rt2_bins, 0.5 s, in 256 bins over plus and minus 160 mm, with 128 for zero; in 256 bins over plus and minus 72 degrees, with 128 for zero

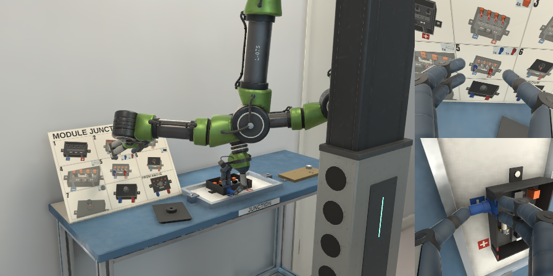R 371 51 899, 34 0 -94, 94 0 34, 37, tips 0 -27 145, 12 28 146, -12 27 146. L 502 403 1059, 82 -3 -58, -3 -100 0, 50, tips 0 34 146, 12 -33 146, -12 -33 147. Base. Camera -725 977 1434, 78 -58 -24, -60 -80 0

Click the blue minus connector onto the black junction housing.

0 128 127 131 128 128 128 160 128 127 128 128 129 128 128 128 128 128 128 128 128 128 128 154 128 128 128 128 128 128 128 128 128 128 128 128
